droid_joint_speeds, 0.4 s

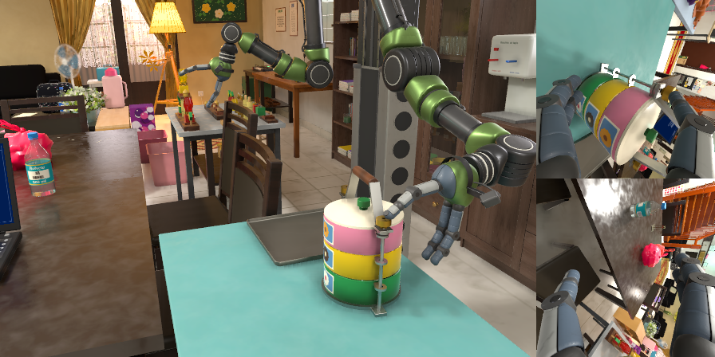R joints 12 -12 135 0 -109 0, 474 -306 1087, 79 -17 -59, 58 -12 81, 126, tips 0 -75 146, 12 74 147, -12 74 147. L joints 93 28 44 87 -86 72, 260 768 944, 72 8 -69, 69 7 72, 121, tips 0 70 146, 12 -67 147, -12 -68 147. Torso joints 757. Base. Camera 695 1388 1288, -26 -91 -31, -96 28 -3

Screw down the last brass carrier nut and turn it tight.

[0.01, 0.00, 0.00, 0.00, 0.00, -0.01, 0.00, 0.000, 0.000, 0.000, 0.000, 0.000, 0.000, 0.000, 0.000, 0.000, -0.09, -0.22, 0.38, 0.01, 0.08, 0.16, 0.17, 0.000, -0.003, 0.001, 0.000, 0.000, 0.000, 0.000, 0.000, 0.000, 0.000, 0.000, 0.000, 0.000]
